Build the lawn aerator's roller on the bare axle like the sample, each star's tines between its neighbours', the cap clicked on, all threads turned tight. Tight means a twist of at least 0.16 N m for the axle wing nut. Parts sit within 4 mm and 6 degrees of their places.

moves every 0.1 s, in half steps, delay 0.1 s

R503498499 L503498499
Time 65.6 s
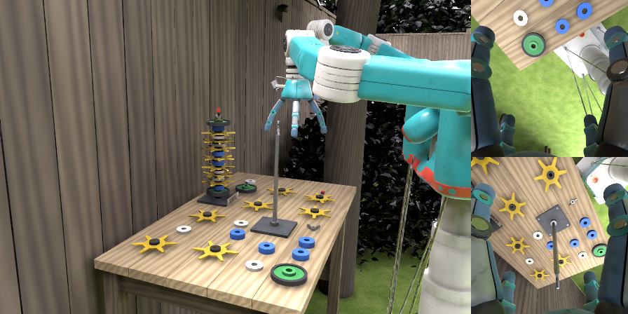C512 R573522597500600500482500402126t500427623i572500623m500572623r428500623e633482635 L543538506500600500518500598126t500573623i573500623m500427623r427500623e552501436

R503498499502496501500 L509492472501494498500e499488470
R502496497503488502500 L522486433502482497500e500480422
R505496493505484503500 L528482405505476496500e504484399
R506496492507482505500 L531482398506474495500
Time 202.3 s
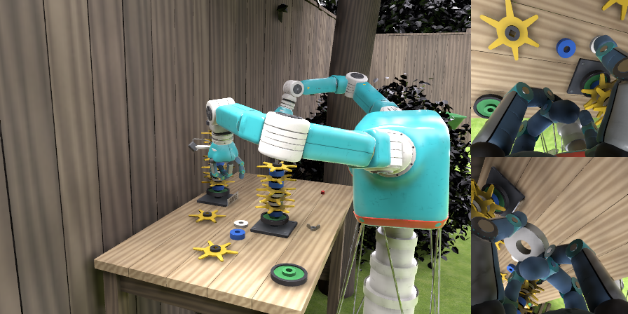C512 R546570663468594489586524455008t500461624i488500603m500482579r458500624e634518689 L493582526503598520440486579032t500563623i488500604m500517578r439500623e529534453

R510438415500466500500 L429534488502476501500
R505444411500468500500 L438540506501474503500
R501448406500470500500 L450544527499472502500
R498454404500472500500 L470544547499472502500
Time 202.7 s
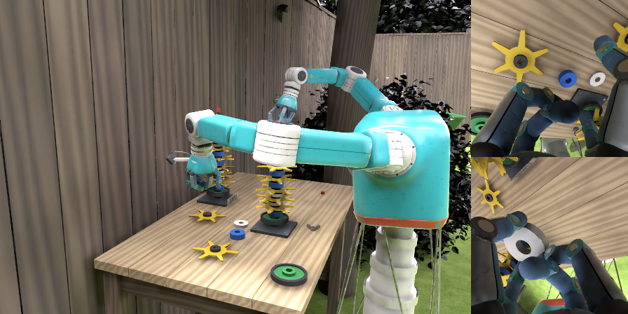C512 R548557643471594481594525478008t500461624i488500603m500482579r458500624e630512685 L478590526499598521426485566032t500563623i488500604m500517578r439500623e526539457

R496460403498474499500e452472465 L489542563499474502500
R493462401498474499500e451470459 L503540570500478500500
R492462402500474500500 L511534573502482501500
R492462402500474500500 L515532573501482503500
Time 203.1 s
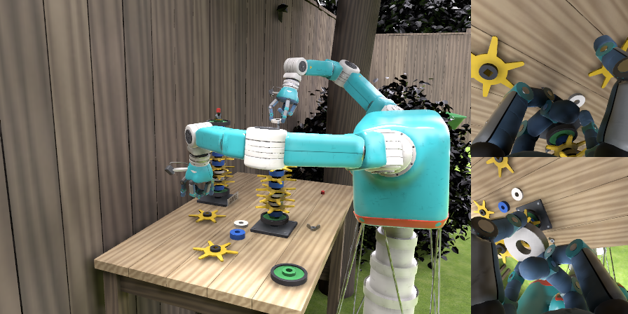C512 R546548621476594476597524498008t500461624i488500603m500482579r458500624e619506678 L476600540496598520415486551032t500563623i488500604m500517578r439500623e521544468

R493462401499472502500 L519532576501482503500
R491464400499472502500 L519532576500484500500
R491464400500474500500 L518532573500484500500
R493464401500474500500 L520530574502484501500
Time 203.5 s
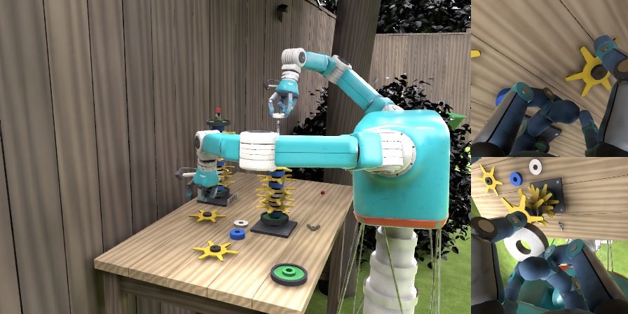C512 R544541599482594471595524518008t500461624i488500603m500482579r458500624e607501666 L480608556493598519410486540032t500563623i488500604m500517578r439500623e518548481

R493462401500474500500 L519530576502484501500
R493462401500474500500e459484419 L517532575500482500500
R491466407499476502500e466486421 L517530567500484500500
R496478442499486502500 L512516542
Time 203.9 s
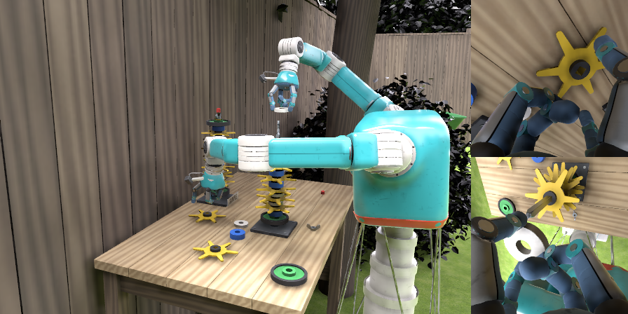C512 R542533577488594468590524537008t500461624i488500603m500482579r458500624e596498650 L483616573491598518405486528032t500563623i488500604m500517578r439500623e517552495

R501490481 L505502513499496502500
hold
hold
R502498501500500500500
